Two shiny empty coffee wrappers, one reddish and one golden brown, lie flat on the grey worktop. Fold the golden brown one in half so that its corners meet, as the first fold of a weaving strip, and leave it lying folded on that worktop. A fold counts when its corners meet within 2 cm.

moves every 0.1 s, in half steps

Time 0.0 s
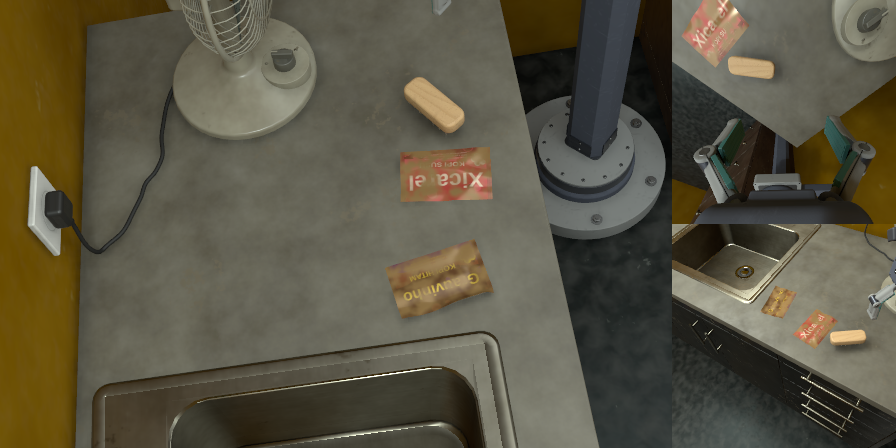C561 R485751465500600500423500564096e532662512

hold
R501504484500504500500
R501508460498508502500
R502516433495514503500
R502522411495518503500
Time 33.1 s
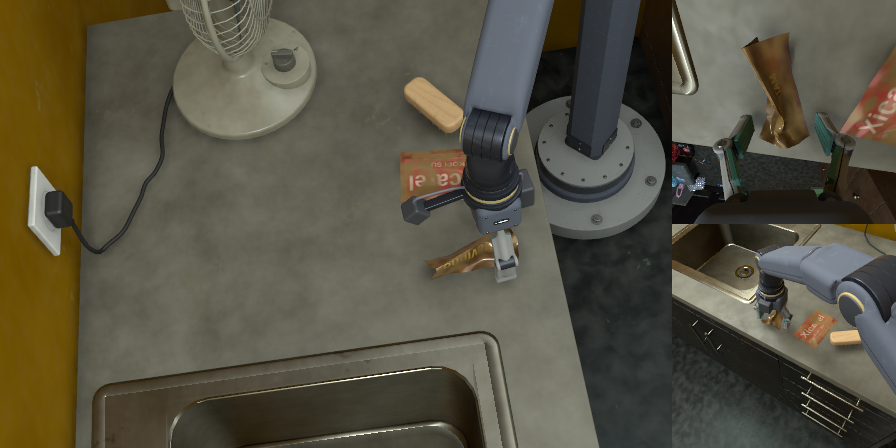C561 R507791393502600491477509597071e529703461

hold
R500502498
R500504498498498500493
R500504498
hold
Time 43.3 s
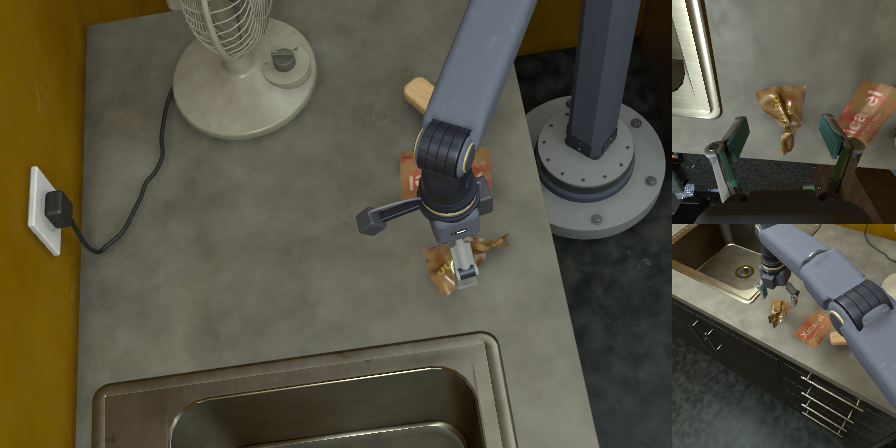C561 R494783389500600500471500596086e524718457

R496534499
R500536500
R500530500
R500516500
hold
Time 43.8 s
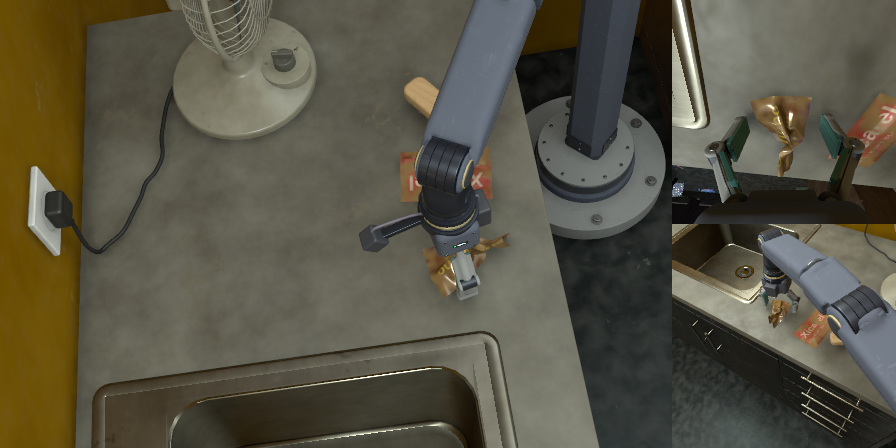C561 R493791389500600500469500595086e523722456

hold
R500500500
R500502500500500500495
R500504500
R500508500
R500510500
R500512500
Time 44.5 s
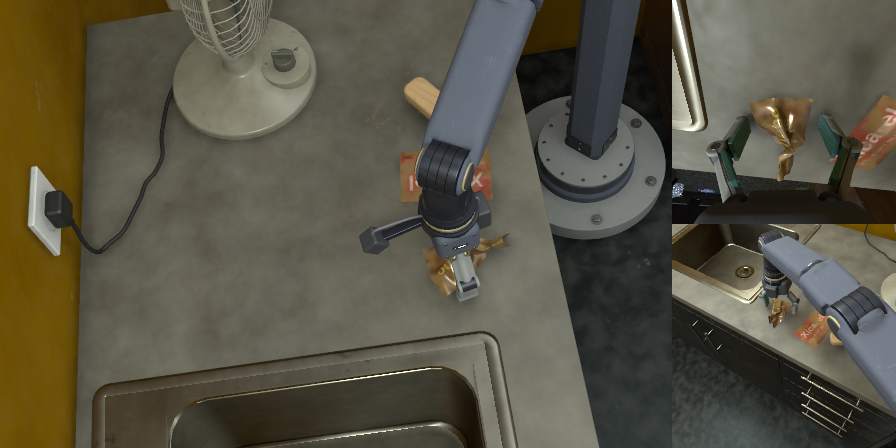C561 R493792389500600500469500595081e523722456

R502508500500500500495
R502502500500500500489
hold
R502504500500500500490
R502504500
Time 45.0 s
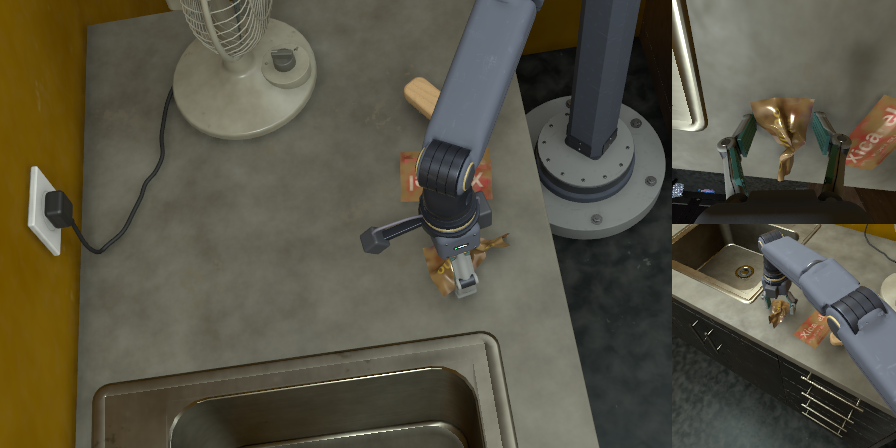C561 R494792389500600500469500595068e523722456

R502504500500500500485
R502504500
R502504500500500500490
R500504500500500500490
R500504500500500500490
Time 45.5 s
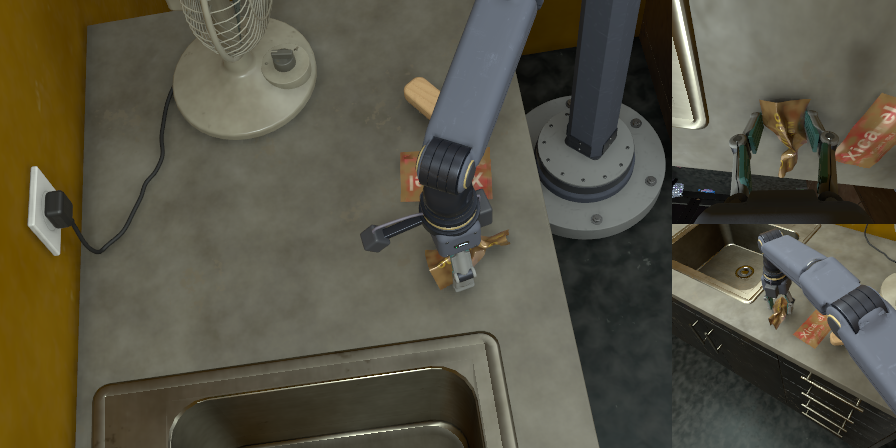C561 R494791389500600500469500595051e523721456

R500504500500500500490
R500504500500500500490
R500502500500500500490
R500502500500500500490
R500500500500500500490
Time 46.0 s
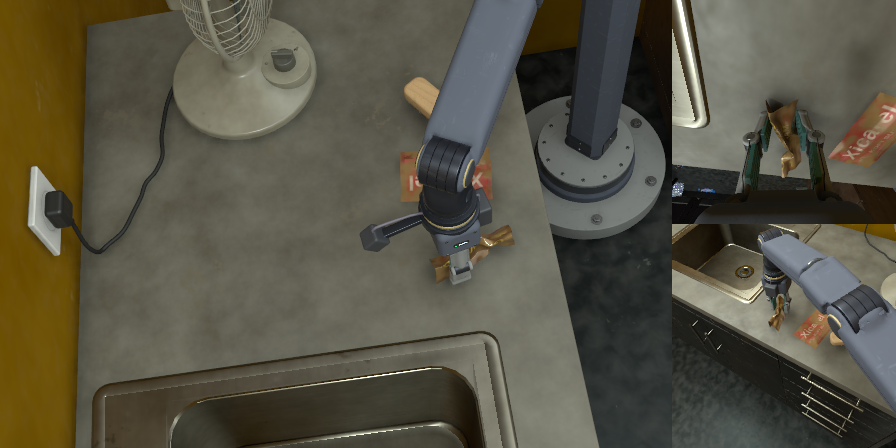C561 R494790389500600500469500595029e523721456

R500500500500500500490
R500500500500500500490
R500500500500500500490
R500500500500500500492
R500498500500500500495
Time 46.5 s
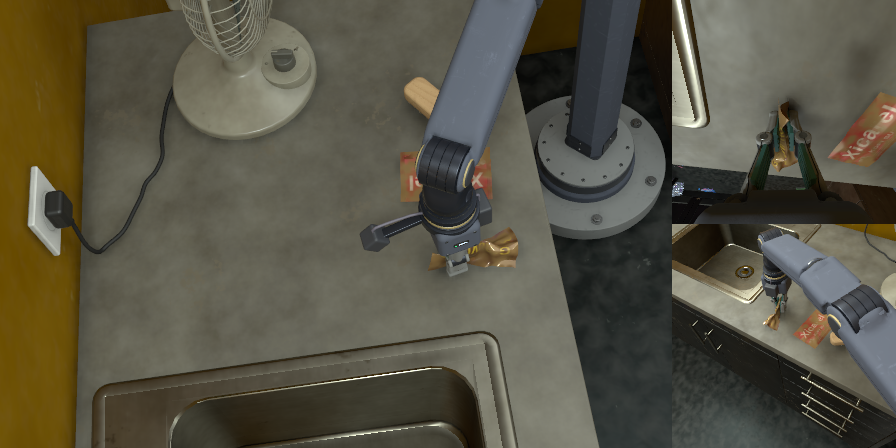C561 R494791389500600500469500595006e523721456

hold
hold
hold
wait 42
R500500500498500500500
R502498500487500496500
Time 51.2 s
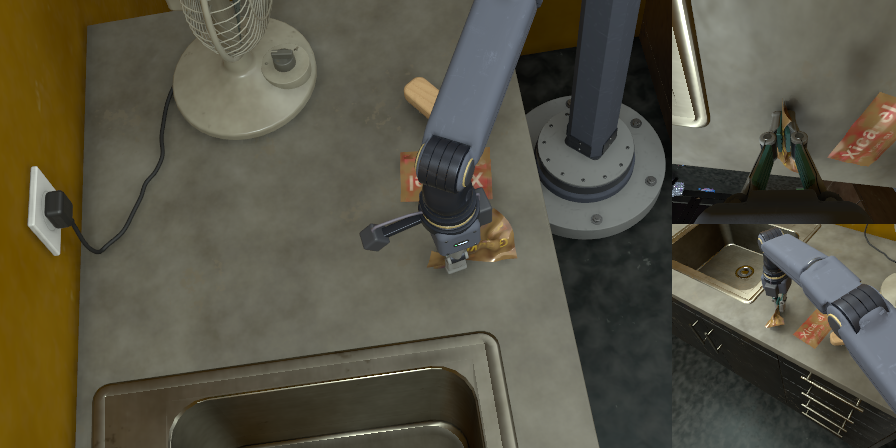C561 R494790389500600500469500595002e523720456

R502496500473500491500
R502496502467500490500
R502498502467500490500
R500498502469500490500
R500498502470500488500
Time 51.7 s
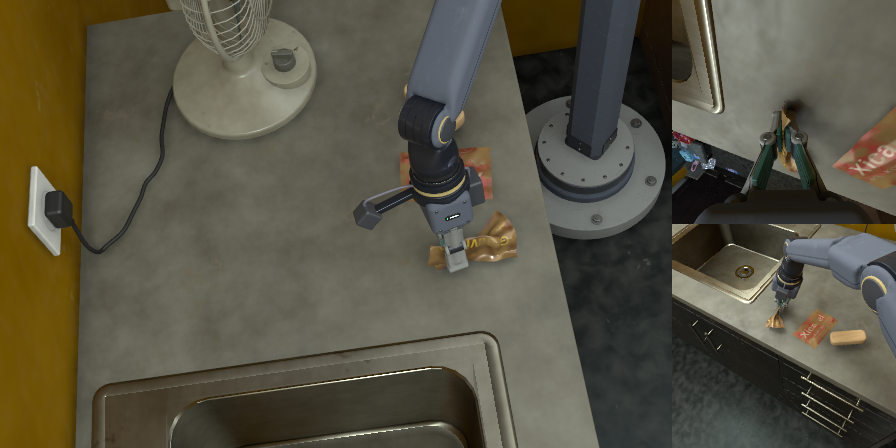C561 R494790389509595471470530591002e519702465

R500498500468500488500
R500498500467500490500
R500500502469500490500
R500500502470500488500
R498500502468500488500
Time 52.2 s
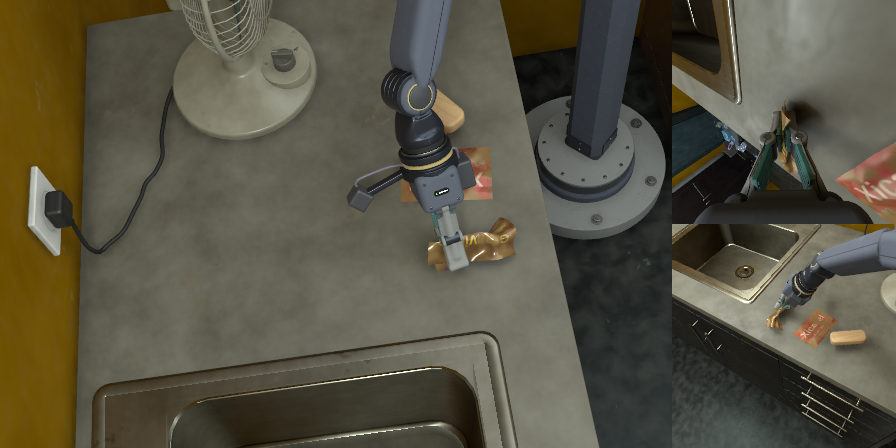C561 R494790389518581444475559577002e504699477

R498500502467500490500
R500500502469498490500
R500498500471498491514
R498492498481500493500
R501486496492500497526
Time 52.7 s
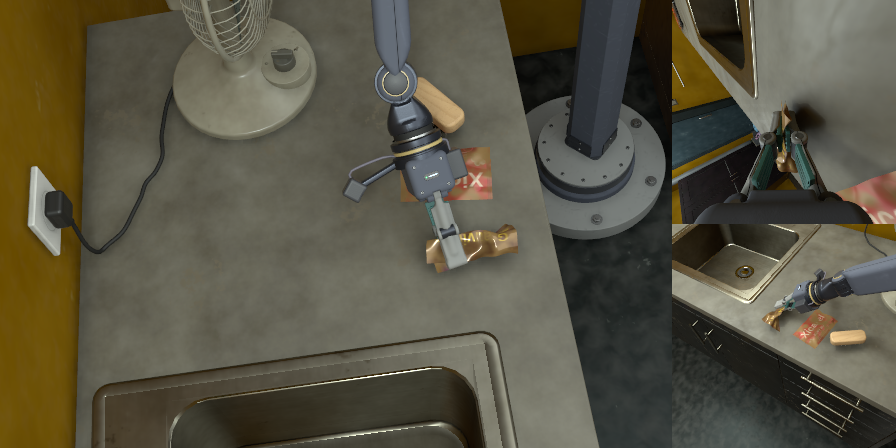C561 R494789390524562425481578559002e486709492

R503484492
R503484492500500500532
hold
R500498498
hold
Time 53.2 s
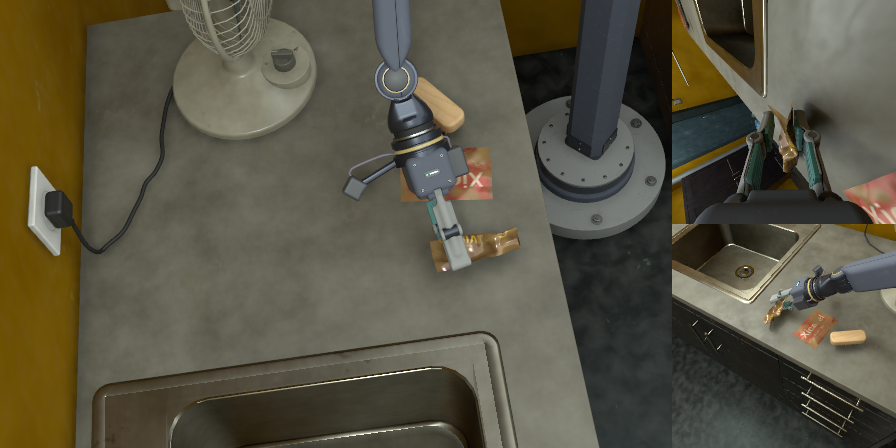C561 R495786388524562425481579558029e487708491

hold
hold
R500502500502500500512
R503502496515500505500
R504500491529500509524
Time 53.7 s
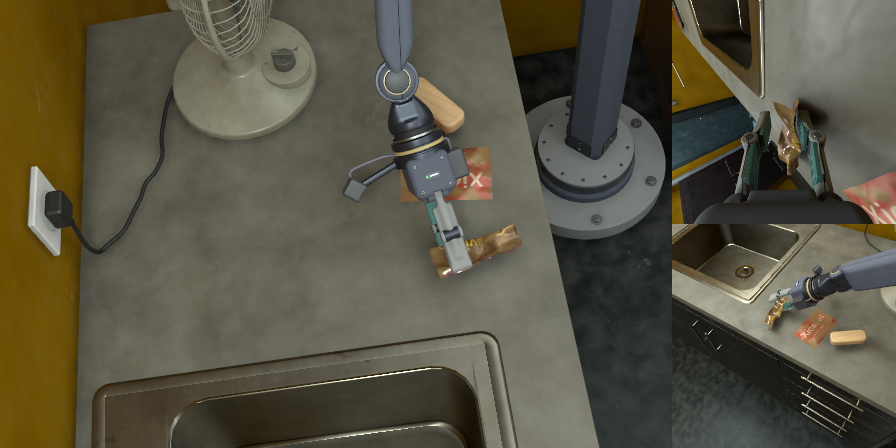C561 R495787388524566428480575562034e490705488

R504496487533500510500
R504496489534500512530
R504500491534500512500
R501504492534500512518
R500510498534500512500
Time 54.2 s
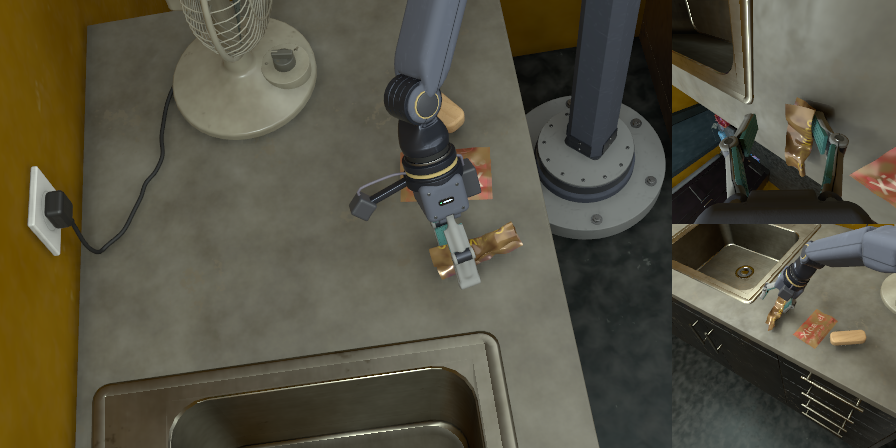C561 R495786385516587453473549583071e513699470

R499512504534500512500
R496514511534500512500
R495512515533500510500
R498508512519500507500
R499504504506500503500
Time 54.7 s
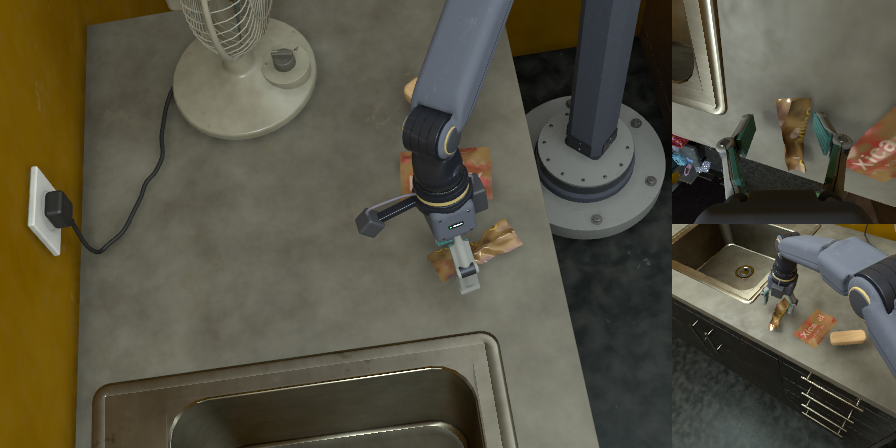C561 R495789388506598480469521593072e522707462

R500500500
hold
hold
R500484500500504500500
R500466502502510500500
R499456504502520498500
